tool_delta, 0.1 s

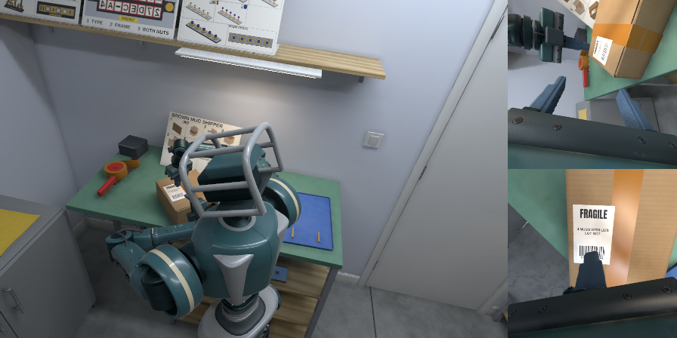R -250 932 1118, -13 99 11, 65 0 76, 0. L -167 893 937, -53 35 78, 19 94 -29, 80. Base. Camera 1104, 6 59 81, 100 -10 0

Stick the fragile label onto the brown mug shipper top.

R479496526500500500500 L500501500 B500500500
